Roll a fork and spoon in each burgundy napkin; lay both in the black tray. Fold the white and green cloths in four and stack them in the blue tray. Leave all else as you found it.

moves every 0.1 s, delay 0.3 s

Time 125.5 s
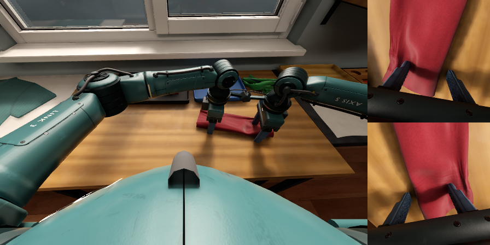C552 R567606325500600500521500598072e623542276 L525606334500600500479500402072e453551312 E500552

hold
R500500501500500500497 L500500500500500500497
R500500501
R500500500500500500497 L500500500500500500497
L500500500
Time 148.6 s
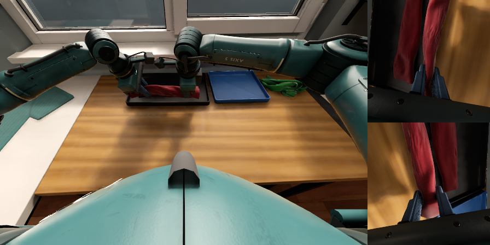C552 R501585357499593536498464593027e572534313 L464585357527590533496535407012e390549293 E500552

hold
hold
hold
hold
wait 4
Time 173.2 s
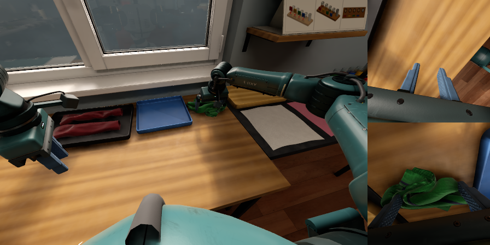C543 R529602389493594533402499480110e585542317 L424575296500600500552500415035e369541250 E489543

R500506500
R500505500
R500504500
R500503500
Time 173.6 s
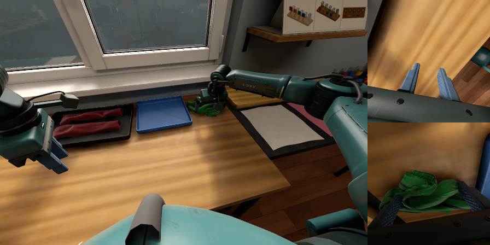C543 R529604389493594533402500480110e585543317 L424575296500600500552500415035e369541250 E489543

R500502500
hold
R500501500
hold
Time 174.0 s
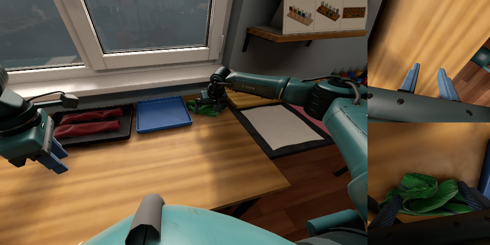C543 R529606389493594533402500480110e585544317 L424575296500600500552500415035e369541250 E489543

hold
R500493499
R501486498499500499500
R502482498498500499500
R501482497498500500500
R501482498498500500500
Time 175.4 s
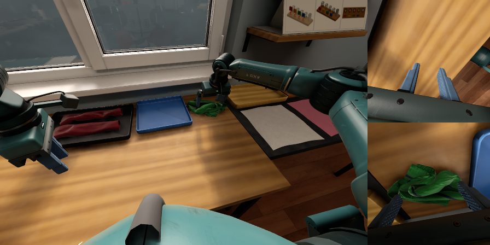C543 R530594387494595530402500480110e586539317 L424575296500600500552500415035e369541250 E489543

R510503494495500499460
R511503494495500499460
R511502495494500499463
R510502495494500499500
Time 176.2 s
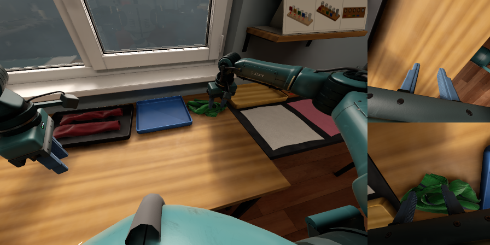C543 R538597382496599515402499480040e588539316 L424575296500600500552500415035e368541250 E489543

hold
hold
R500504500500499500504
R500508500
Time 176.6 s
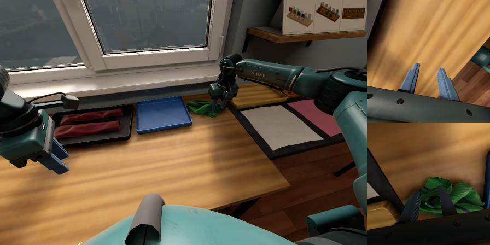C543 R539597382497599514402499481034e588539316 L424575296500600500552500415035e368541250 E489543

R501512501
R501513501
R500513500
R500513500
R500512500
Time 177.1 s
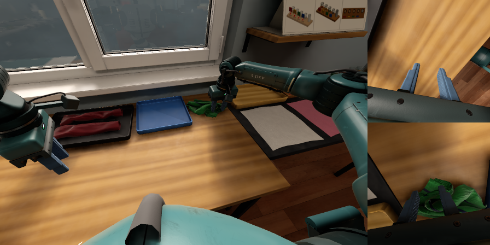C543 R539601382497599514402500480038e587541316 L424575296500600500552500415035e368541250 E489543

R500509501
R500505501
hold
hold
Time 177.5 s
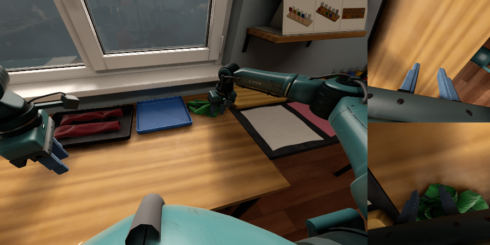C543 R539607382497599513402499480038e587543316 L424575296500600500552500415035e368541250 E489543

hold
R501500500500500500492
hold
R500500500500500500492
R500500500500500500492
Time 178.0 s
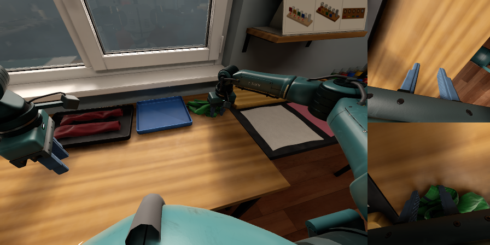C543 R539608382497599514402499480038e587543316 L424575296500600500552500415035e368541250 E489543

R500500500500500500492
R500500500500500500492
R500500500500500500492
R500500500500500500494
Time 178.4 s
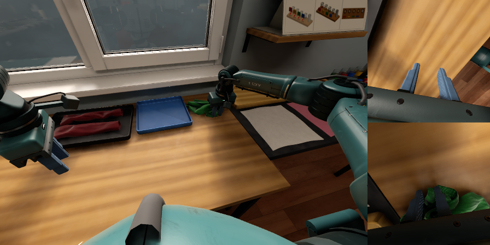C543 R539608382497599514402499480018e587543316 L424575296500600500552500415035e368541250 E489543

R500500500500500500496
R500500500500500500497
hold
R500500500500500500497
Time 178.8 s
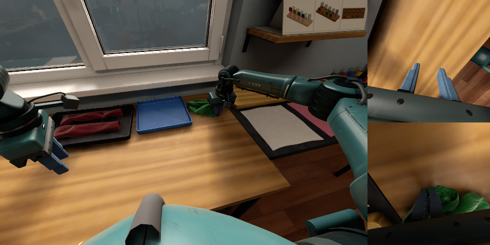C543 R539608382497599514402499480003e587543316 L424575296500600500552500415035e368541250 E489543

hold
hold
hold
hold
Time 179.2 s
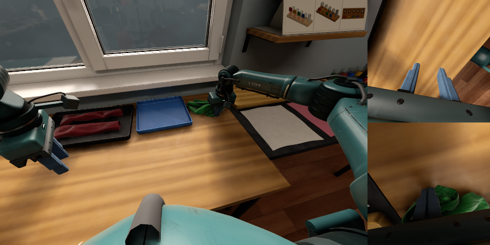C543 R539608382497599514402499480002e587543316 L424575296500600500552500415035e368541250 E489543

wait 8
R500496499
R500492499
R500489499501501500500
R499487498
R499483498501500500500
R499480498501499500500
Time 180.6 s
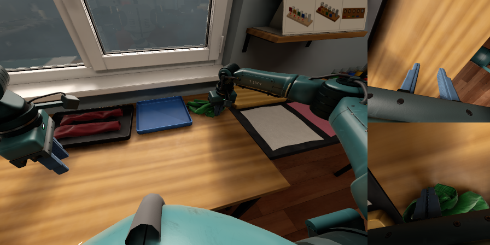C543 R539605382497599514402500481002e588542316 L424575296500600500552500415035e368541250 E489543

R500478497502500500500
R500475497502500500500
R499471496502500501500
R499468496502500501500
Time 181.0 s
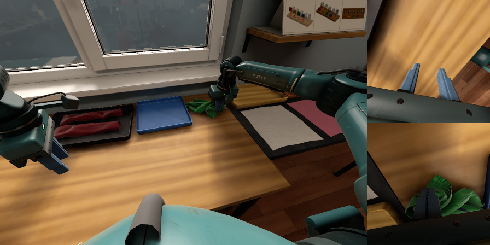C543 R539596381497599516402500480002e590539315 L424575296500600500552500415035e368541250 E489543

R499468495503500500500
R498469494504500501500
R497469492506500501500
R496470490507500501500
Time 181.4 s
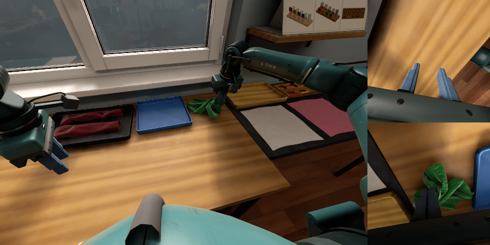C543 R539583379496598520402500480002e592534313 L424575296500600500552500415035e368541250 E489543

R496470489508500502500
R496470489508500502500
R495470489508500502500
R495470489509500502500e509488491
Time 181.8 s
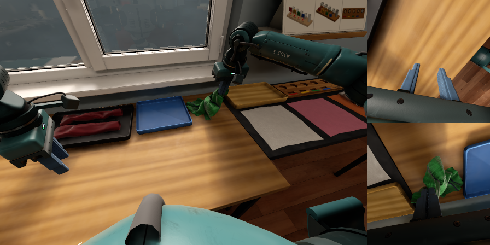C543 R537569374494595531402500480002e597529310 L424575296500600500552500415035e369541250 E489543

R496470489509500502500
R496470489508500502500
R495470489508500502500
R495470489508500501500
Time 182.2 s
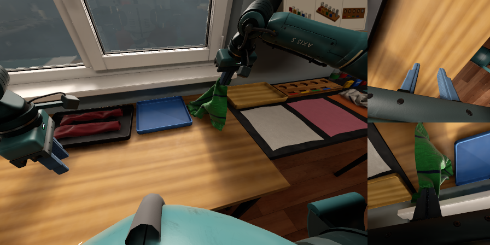C543 R535556369491590543402500480002e601525306 L424575296500600500552500415035e368541250 E489543

R495470488509500501500
R494471488508500502500
R493471487508500502500
R491471487508500502500
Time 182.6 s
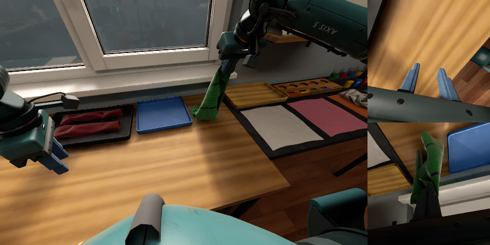C543 R533542364489583555402500480002e603521303 L424575296500600500552500415035e368541250 E489543

R490472487508500501500
R490472487508500501500
R490471486508500502500e497486496
R491471486508500502500
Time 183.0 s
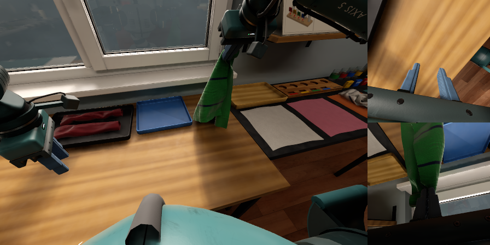C543 R529529358487576564402500481002e603517302 L424575296500600500552500415035e368541250 E489543

R491472486508500501500
R490471487508500501500
R490472487508500502500
R491472486508500502500
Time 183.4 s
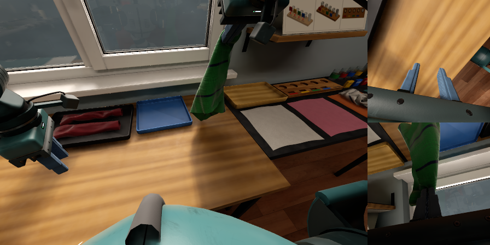C543 R525516352485567573402500481002e601510301 L424575296500600500552500415035e368541250 E489543

R492474487507500502500
R492476488507500501500
R493478490506500501500
R494481491505500501500
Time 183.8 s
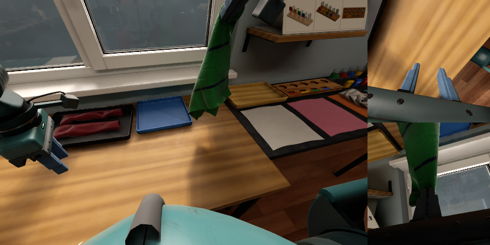C543 R521504346484557580402499480002e598505300 L424575296500600500552500415035e368541250 E489543

R495484493505500501500
R496487494504500501500
R497490495503500501500
R497493496502500500500
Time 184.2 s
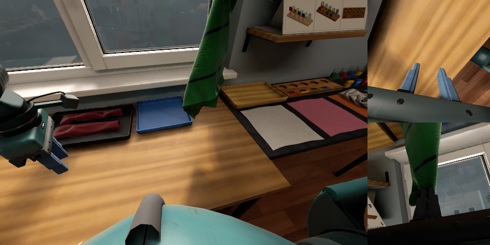C543 R519495342483550585402500481002e595501299 L424575296500600500552500415035e369541250 E489543

R498496498
hold
hold
hold
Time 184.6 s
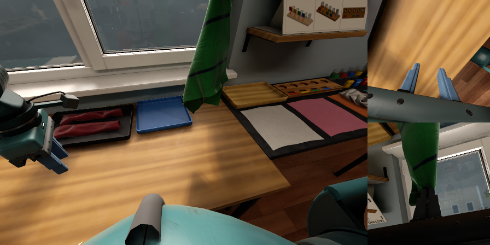C543 R517492340483547586402500480002e594499299 L424575296500600500552500415035e369541250 E489543

hold
E498494
E491473
E483448
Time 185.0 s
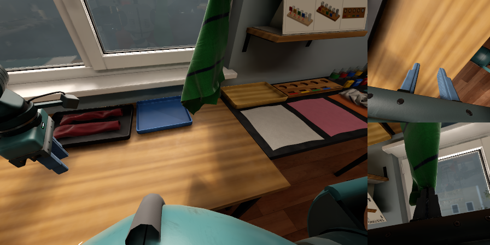C543 R517492340483547586402500480002e594499299 L424575296500600500552500415035e369541250 E489543

E478434
E480442
hold
hold
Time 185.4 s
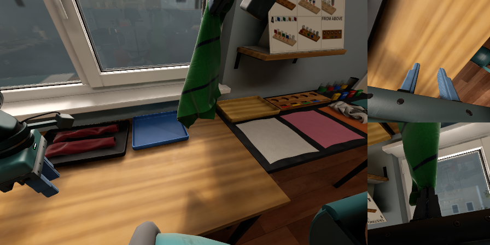C533 R511496339478547585403500475002e590503302 L421578290500600500557500418035e368545241 E485533

hold
hold
hold
hold
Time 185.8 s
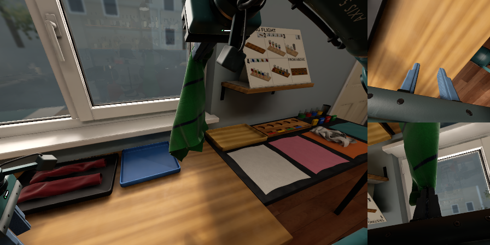C526 R506499339474547584404500471002e587505305 L418581286500600500560500420035e367548235 E483526

hold
hold
hold
hold
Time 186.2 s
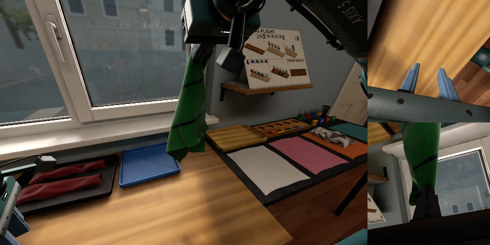C526 R506499339474547584404500471002e587505305 L418581285500600500560500420035e367548235 E483526

hold
hold
hold
hold
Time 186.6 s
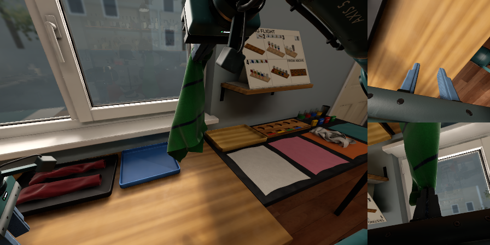C526 R506499339474547584404500471002e587505305 L418581285500600500560500420035e367548235 E483526

hold
hold
hold
hold
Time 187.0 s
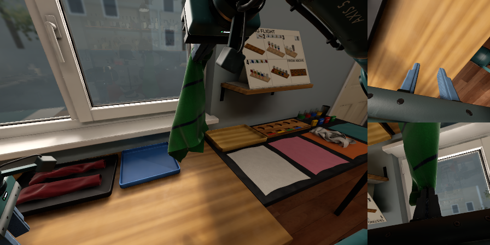C526 R506499339474547584404500471002e587505305 L418581285500600500560500420035e367548235 E483526

R498501499
R495503497
R492505495
R489507494
R486508493e491494501
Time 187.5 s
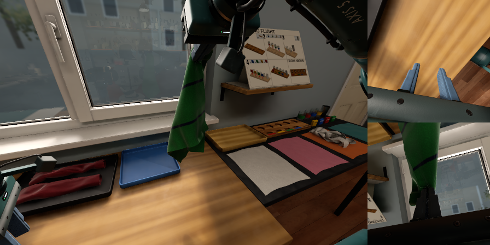C526 R506499338474547584404500471002e586505306 L418581285500600500560500420035e367548235 E483526

R484509492e489492501
R483510490
R484510490
R484510491
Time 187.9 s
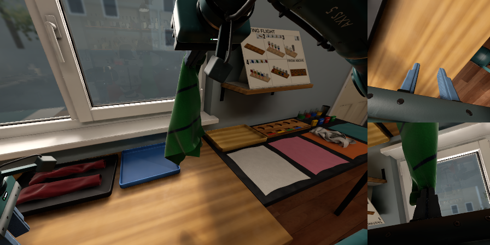C526 R500502336475547584404500471002e582503306 L418581285500600500560500420035e367548235 E483526

R483510491
R483510491
R483510491
R484510491
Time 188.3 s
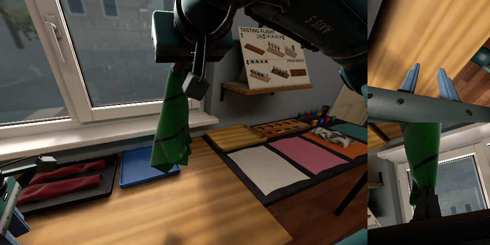C526 R493507331475547584404500471002e575500308 L418582285500600500560500420035e367548235 E483526

R484510491
R483510490
R483510490e485491496
R483510491e487487492
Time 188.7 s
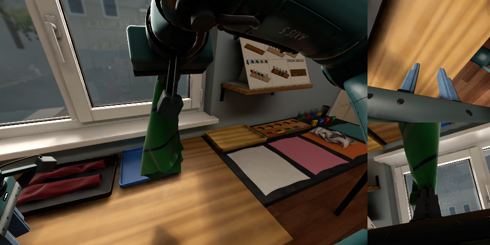C526 R486511327475547584404500471002e567499309 L418582285500600500560500420035e367548235 E483526

R484509491e486490494
R486508492e485495498
R488507494
R491506495
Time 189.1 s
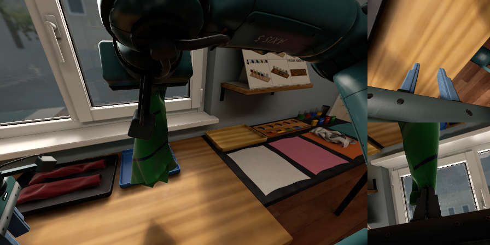C526 R478516323475547584404500471002e560494307 L418581285500600500560500420035e367548235 E483526

R494504496
hold
hold
hold
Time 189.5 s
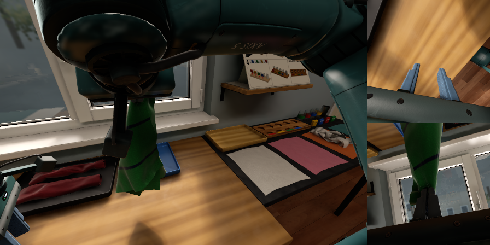C526 R473519321475547584404500471002e555493307 L418581285500600500560500420035e367548235 E483526

hold
hold
hold
hold
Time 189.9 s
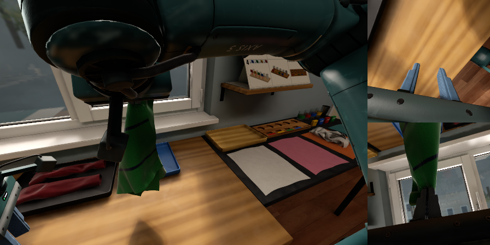C526 R473519320475547584404500471002e554493307 L418581285500600500560500420035e367548235 E483526

E507503
E527513
E552526
E567533
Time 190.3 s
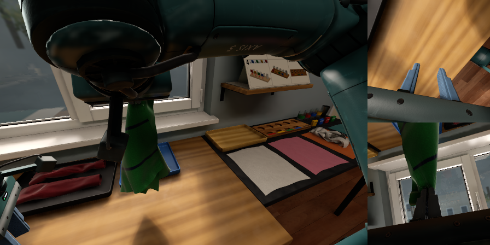C526 R473519320475547584404500471002e555493307 L418581286500600500560500420035e367548235 E483526

E559529
hold
hold
hold
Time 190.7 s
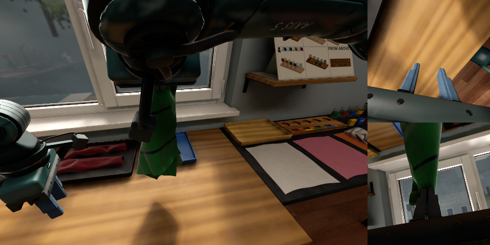C532 R493516324493547588400500492002e570491294 L432579302500600500542500409035e372545263 E495532

hold
hold
hold
hold
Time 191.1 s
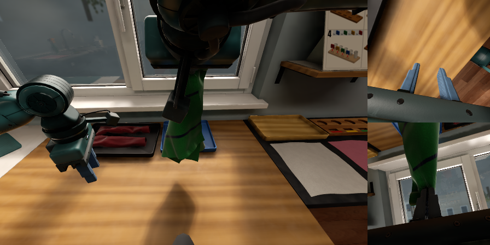C535 R502515325501547588400500501002e576490288 L439578307500600500534500406035e375544274 E500534

hold
hold
hold
hold
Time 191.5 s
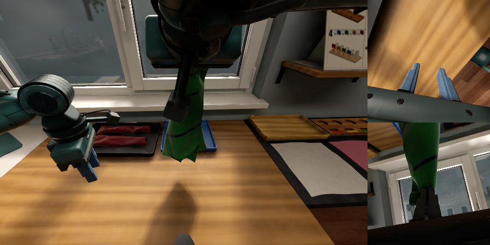C535 R502515325501547588400500501002e576490288 L439578308500600500534500406035e375544274 E500534

hold
hold
hold
hold
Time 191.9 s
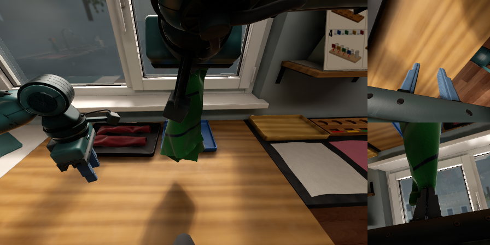C535 R502515325501547588400500501002e576490288 L439578308500600500534500406035e375544274 E500534

hold
hold
hold
hold
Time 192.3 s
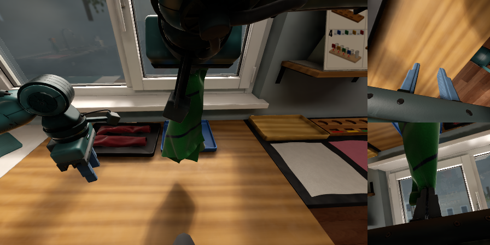C535 R502515325501547588400500501002e576490288 L439578308500600500534500406035e375544274 E500534

hold
hold
hold
hold
